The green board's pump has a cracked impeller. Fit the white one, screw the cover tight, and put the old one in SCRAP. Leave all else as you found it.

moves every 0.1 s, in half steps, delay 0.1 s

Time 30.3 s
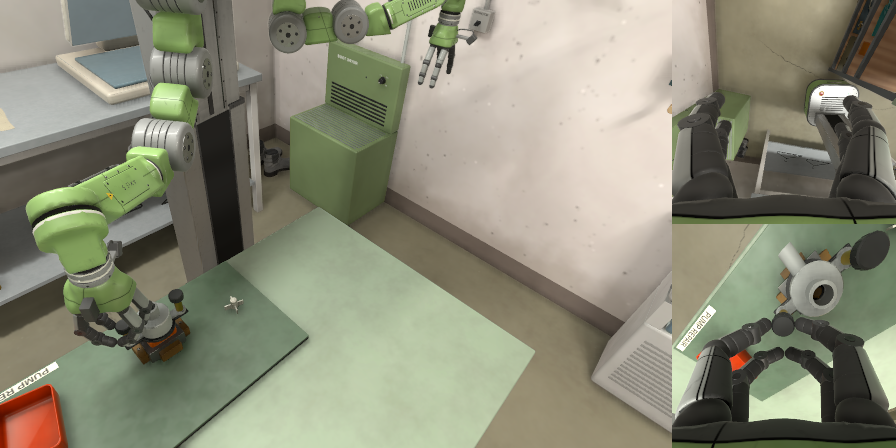C541 R418655351500600500600500493027t519478647i518521647m482509642r482491643e423609426 L585615564500600500448500415126t518574647i518426647m482426647r482574647e514579554

R481500509500622500500t500498500i500502500m500511503r500488503
R484498513500624500500m500508503r500491503
R486500517500624500500m500505502
R491500520500624500500m500503501r500497501
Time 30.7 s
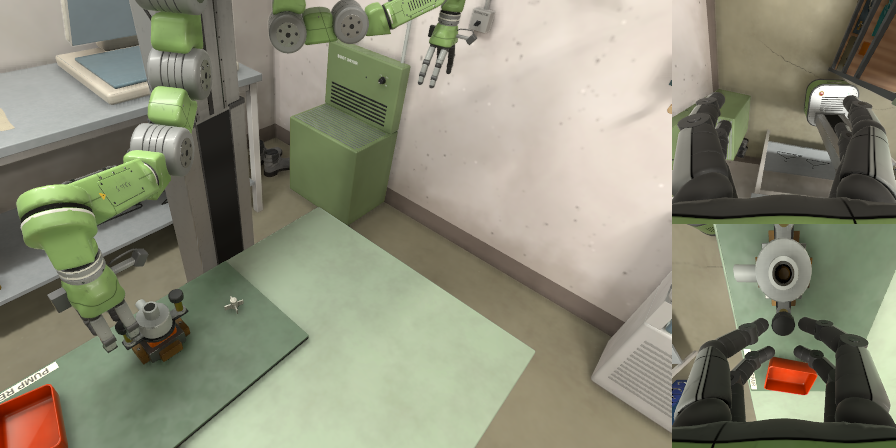C541 R415656352500600500558500419033t519476647i518524647m482521646r482478646e422613427 L585615564500600500448500415126t518574647i518426647m482426647r482574647e514579554

R495500521500624500500m500502500
R499498519500624500500
R503498520500624500500m500501500r500499500
R507498517500622500500
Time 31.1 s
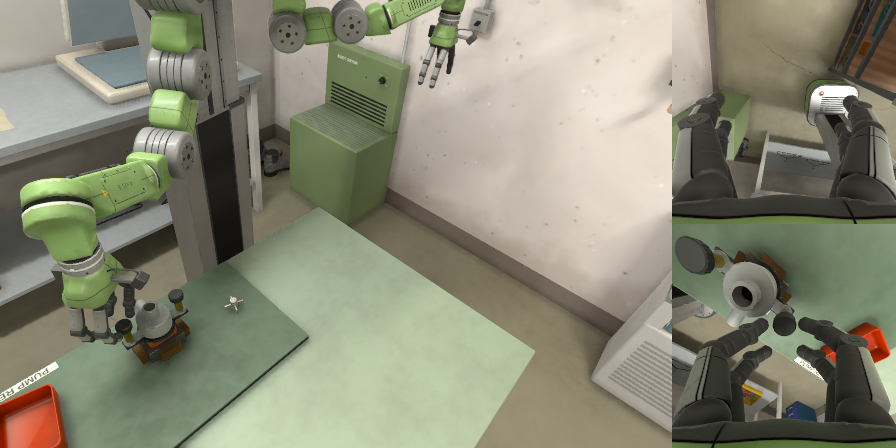C541 R414656356500600500473500404033t519476647i518524647m482523646r482477647e422616430 L585615564500600500448500415126t518574647i518426647m482426647r482574647e514579554

R508500516502614501500
R509500511502598501500
R507500507500560500500
hold
